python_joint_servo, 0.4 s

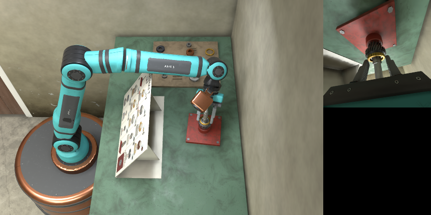R joints -4 14 88 -35 91 112, 758 -78 97, -15 -58 -80, 97 -25 0, 47. Base. Camera 653 -892 1399, -5 55 -83, 100 4 -4
arm.servo_j([-0.071, 0.237, 1.539, -0.607, 1.593, 1.954])
arm.gripper.move(0.047)
base.move(0.000, 0.000, 0.000)

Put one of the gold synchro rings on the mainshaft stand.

arm.servo_j([-0.070, 0.238, 1.545, -0.608, 1.588, 1.957])
arm.gripper.move(0.037)
